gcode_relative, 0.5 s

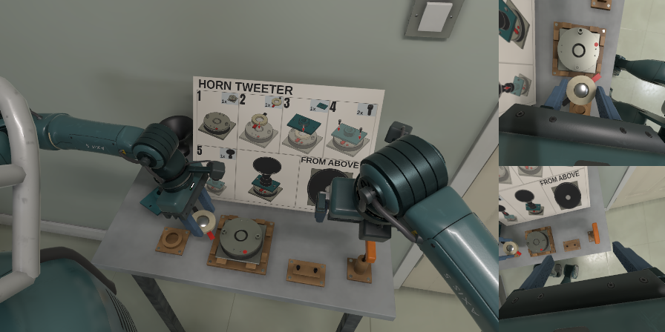R 397 -291 259, 36 8 -93, 25 -97 1, 110. L 387 4 101, 2 -27 -96, -100 -10 0, 52. Base. Camera 72 -273 709, 60 30 -74, 40 -91 -5

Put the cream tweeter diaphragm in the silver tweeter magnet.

T2 G91 G1 X22.7 Y-62.7 Z-20.9 A-5.1 B-0.7 C-37.4 S42.4
